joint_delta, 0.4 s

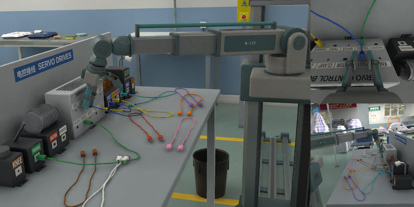R joints 58 92 140 142 -10 -76 32, 437 -707 119, 0 -33 -95, 100 0 0, 26. Torso joints 634. Base. Camera 1686 -49 537, -91 -29 -30, -29 96 -4

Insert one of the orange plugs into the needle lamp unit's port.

R497510497497500489501500 B500500500
